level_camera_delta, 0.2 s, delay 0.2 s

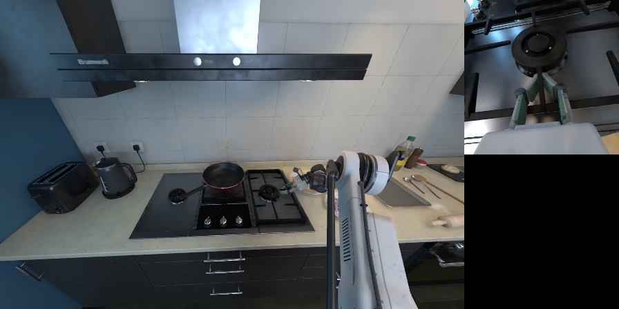R 313 704 718, -80 60 -3, -4 0 100, 0. Base. Camera 726, 0 51 86, 100 0 0

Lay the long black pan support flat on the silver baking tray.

R500474500500500500501 B500500500
